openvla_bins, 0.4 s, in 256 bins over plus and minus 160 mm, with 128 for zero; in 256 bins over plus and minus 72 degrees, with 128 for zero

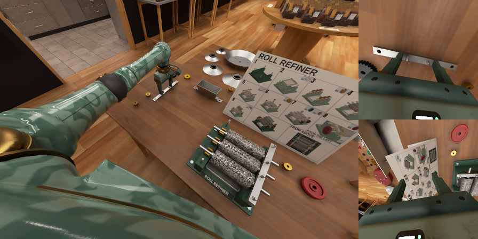R 521 -52 247, 13 29 95, -60 78 -16, 68. L -79 -185 714, 0 57 82, -60 65 -45, 78. Base. Camera 1320, 0 -58 -82

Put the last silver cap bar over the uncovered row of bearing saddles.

128 128 128 128 128 128 159 128 128 128 128 128 128 88 128 128 128
